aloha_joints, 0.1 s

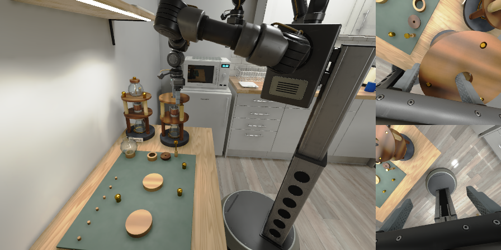R joints 158 3 -124 111 -35 54 -155, 385 -38 1326, 0 0 -100, 0 -100 0, 110. L joints 107 29 -116 99 -70 12 32, 542 240 1053, 0 0 -100, 81 -59 0, 72. Torso joints 837. Base. Camera -37 895 1361, 53 -71 -47, -79 -61 3
[1.866, 0.505, -2.033, 1.722, -1.224, 0.209, 0.559, 0.65, 2.762, 0.058, -2.159, 1.939, -0.609, 0.940, -2.714, 1.00, 0.837, 0.000, 0.000, 0.000]

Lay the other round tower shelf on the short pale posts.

[1.839, 0.506, -2.038, 1.717, -1.207, 0.184, 0.555, 0.57, 2.762, 0.058, -2.159, 1.939, -0.609, 0.940, -2.713, 1.00, 0.837, 0.000, 0.000, 0.000]
